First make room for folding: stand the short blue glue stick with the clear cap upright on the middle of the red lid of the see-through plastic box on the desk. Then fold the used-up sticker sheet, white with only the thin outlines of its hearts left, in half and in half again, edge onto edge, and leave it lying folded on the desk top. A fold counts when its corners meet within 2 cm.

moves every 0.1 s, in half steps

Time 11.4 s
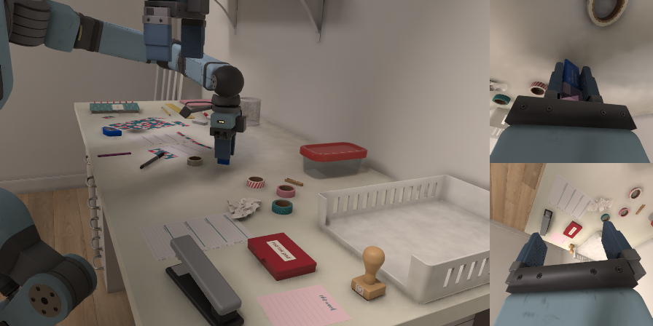C518 R477509414500600500535500594094e417482337 L495570490500600500523500597028e446517576

L539436503e514478490
L563448505e521480481
L580458508
L592466509
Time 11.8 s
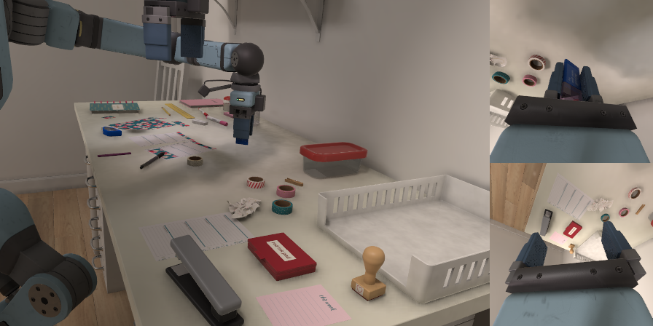C518 R477509414500600500535500594094e417482337 L508558491499600500523500597028e450513572

L595472508
L597478508500496497500
L599484509500492497500
L599494509501490498500e535494444
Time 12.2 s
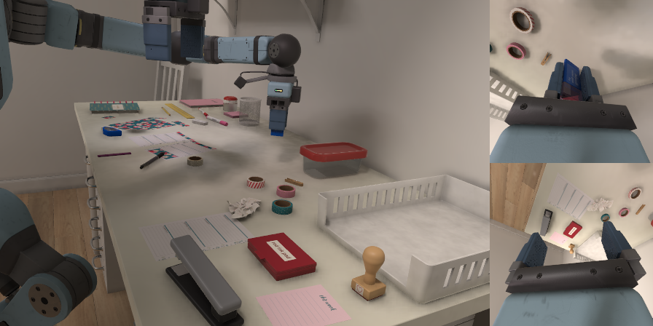C518 R477509414500600500535500594094e417482337 L530553493499600499520501598028e458512562

L601500510501488498500e538490436
L601502510501488498500e539492427
L596504509501488498500e535494422
L581512506501490498500e529498425
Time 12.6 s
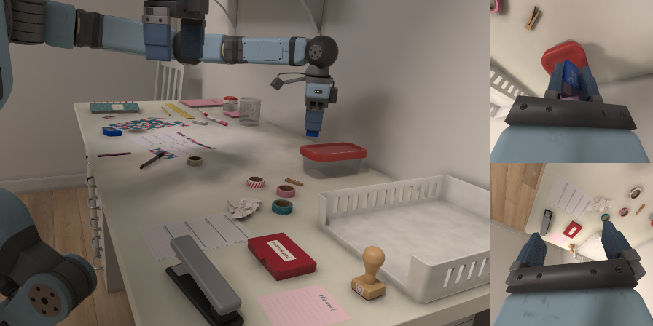C518 R477509414500600500535500594094e417482337 L552553495499600500511500599028e466511546

L565520505e524496431
L553526505
L541526504
L523518502
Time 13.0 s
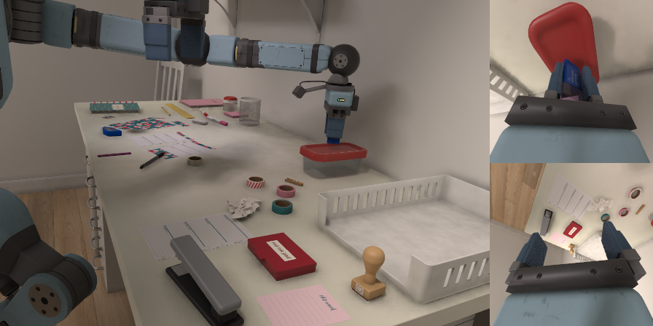C518 R477509414500600500535500594094e417482337 L564558496499600500509500600028e470510531

hold
hold
hold
hold
hold
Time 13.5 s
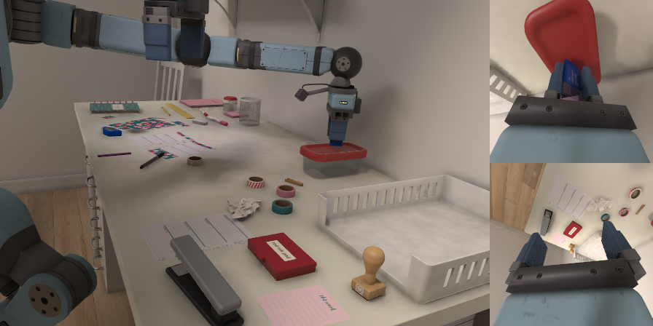C518 R477509414500600500535500594094e417482337 L565559496500600500509500600028e471511530

L498504503
L498508506
L498510506
L499510502
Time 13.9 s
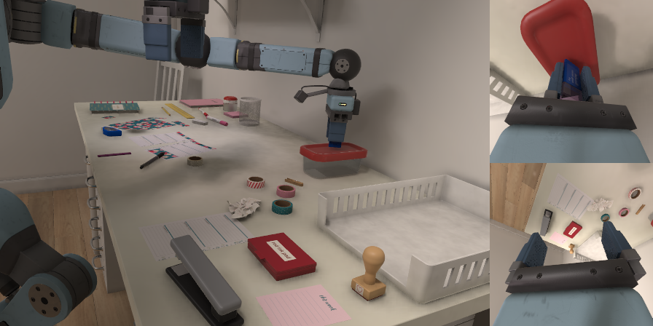C518 R477509414500600500535500594094e417482337 L564560497500600500509500600028e470511531

L498508499
L498508499
L500508500
L502508501
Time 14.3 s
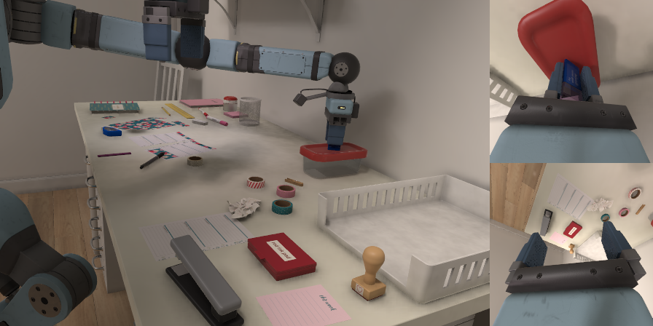C518 R477509414500600500535500594094e417482337 L564562497500600500509500600028e470512531

L500508500
L500510500
L500502500500500500529
hold
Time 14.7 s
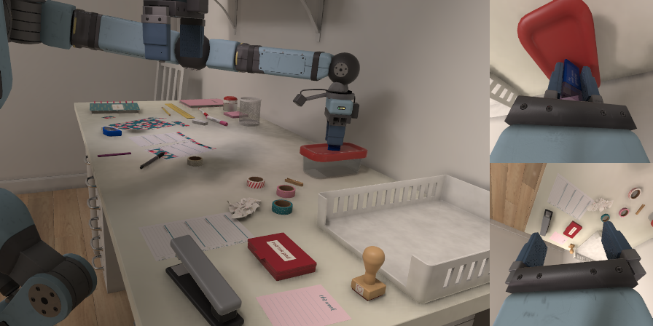C518 R477509414500600500535500594094e417482337 L564562497500600500509500600028e470512531

hold
hold
hold
hold
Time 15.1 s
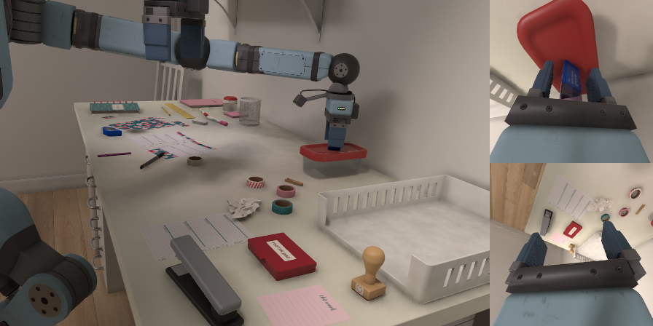C518 R477509414500600500535500594094e417482337 L564562497500600500509500600057e470512531

L490462500
L480430498500500500494
L469432485500502500500
L460458467500504500481
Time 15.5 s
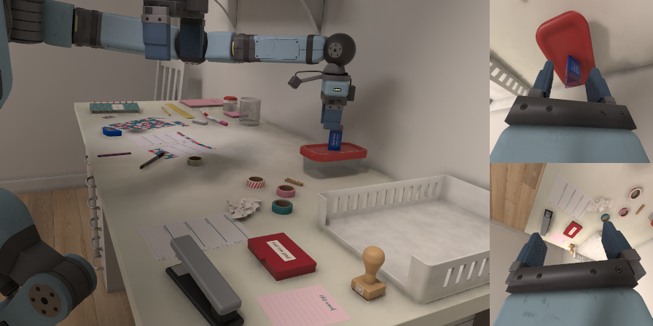C518 R477509414500600500535500594094e417482337 L559550494500600500510500600044e469509537

L449488447500508500500
R499506502501500498490 L441510431499512502487e492510519
R490532503510500497500 L435518422499512502500e496510509
R485564504516500494480 L433520418500512500487
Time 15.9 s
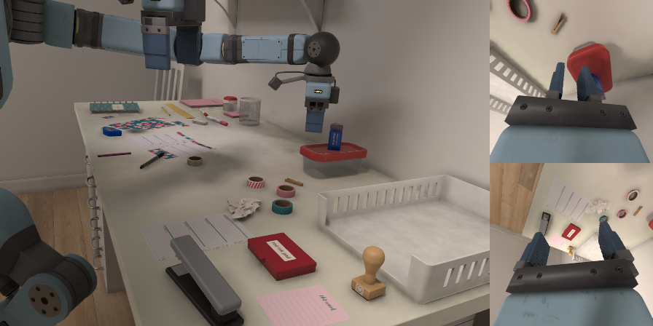C518 R475514415502600505535495594075e416485335 L545552479500600500518500598014e467511542

R483578503520500492500 L433522418500512500500
R482578505523500492491 L434524419499512502489
R481576506522500493500 L435528422499512502500
R481576506522500493490 L434530424499512502500e503518482
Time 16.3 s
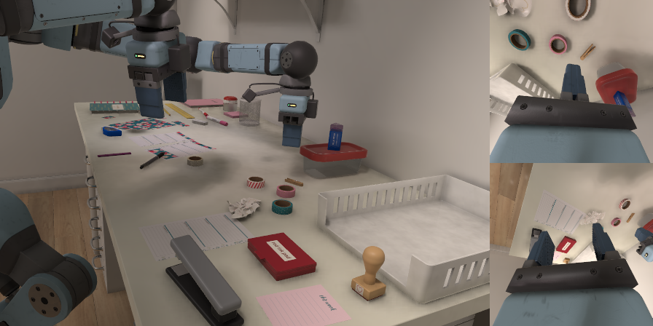C518 R471532416508597521534478591056e413499325 L531557462500600500527500596000e467515540

R483576507520500492500 L436538428499510502500e503520478
R482576505520500492490 L436544428500508500500e503522475
R482576505521500491500 L436548431500508500500
R482570505520500492500 L442548437500508500500
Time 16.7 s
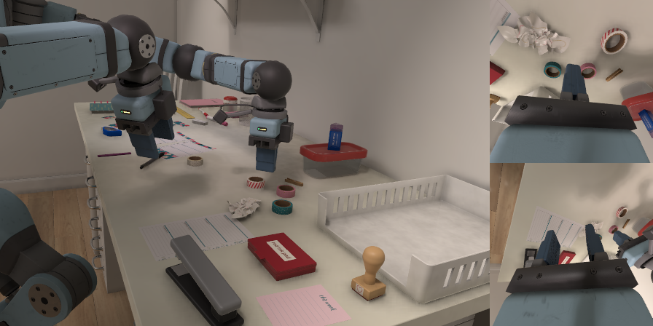C518 R467549417514592536532461586045e407514318 L516567446500600500533500594000e468520534

R489542505512500496500 L463530462
hold
R499500502
hold
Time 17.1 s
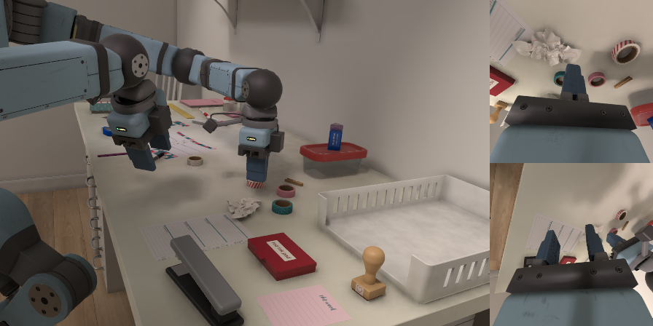C518 R466552418515591539532458585045e405519316 L513569443500600500534500594000e468523532

L500502500
L500520503
R500498500 L498538506
L498542506
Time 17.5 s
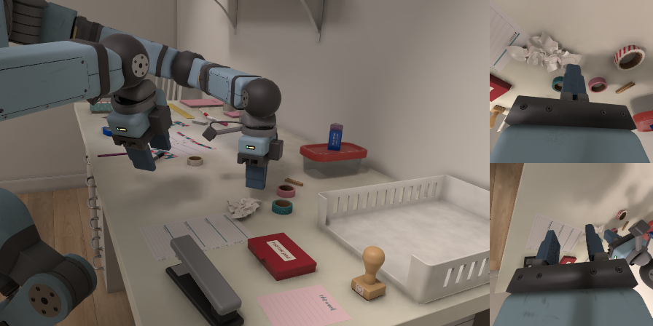C518 R466552418515591539532458585045e405519316 L513575444500600500534500594000e467525532

L498536506
L498528503
L500522500
L500520500
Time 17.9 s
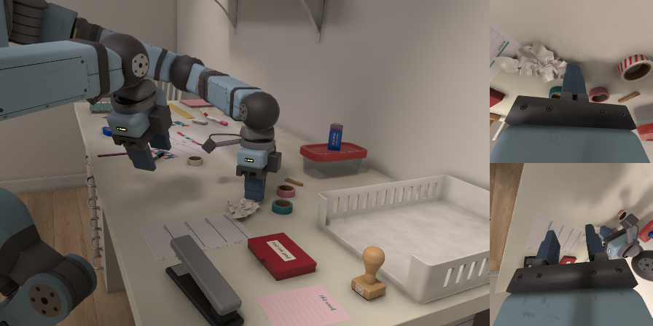C518 R466552418515591539532458585045e405519316 L513581444500600500534500594000e466528532

R498502499501502498500 L500518500
R482508495504508498500 L500510500
R465514490505516496500 L496506502500502500500
R460518487506520495500 L479506505500510500500
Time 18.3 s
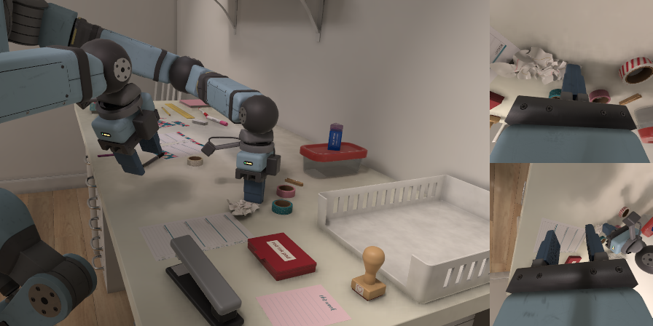C518 R461554416520589540538455581045e402521313 L512582444501600500536500593000e466529533

R460518487509520494500 L461506510502520501500e494494525
R460518487509520494500 L452506513502524501500
R460518487506522495500 L452506513499524502500
R460518487506522495500 L453506508499524502500
